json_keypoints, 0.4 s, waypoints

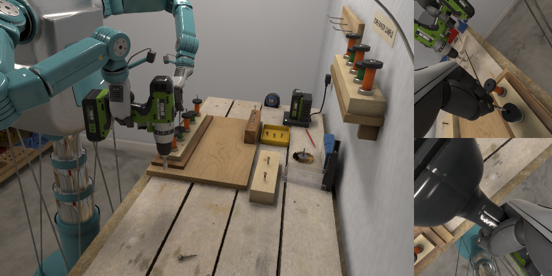R 346 -182 257, -8 73 -68, 7 -67 -74, 0, tips 20 57 110, 21 45 88, 5 37 79. L 388 108 180, 10 -3 -99, 0 100 -3, 0, tips 15 -39 124, 21 -50 125, 4 -49 125. Base. Camera 748 -1034 648, -20 88 -44, 97 24 3
{"right": {"points": [356.0, -270.2, 337.8, 345.3, -175.6, 264.1, 346.7, -189.0, 249.4], "thumb": [20.1, 57.4, 110.1], "index": [21.0, 44.5, 88.1], "middle": [5.2, 37.0, 78.9]}, "left": {"points": [375.1, 111.4, 299.5, 387.6, 118.0, 179.9, 387.6, 98.0, 180.5], "thumb": [15.2, -39.0, 124.2], "index": [20.7, -50.1, 125.4], "middle": [3.6, -49.3, 125.3]}, "base": [0.0, 0.0, 0.000]}

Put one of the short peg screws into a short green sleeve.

{"right": {"points": [354.0, -270.0, 343.7, 344.7, -176.8, 268.0, 346.4, -190.5, 253.5], "thumb": [29.5, 85.9, 84.6], "index": [19.9, 35.3, 78.0], "middle": [5.7, 34.9, 68.7]}, "left": {"points": [373.5, 110.5, 287.5, 387.2, 118.6, 168.2, 387.2, 98.6, 168.5], "thumb": [15.3, -39.9, 124.5], "index": [20.6, -49.4, 125.2], "middle": [3.7, -49.2, 124.9]}, "base": [0.0, 0.1, 0.000]}
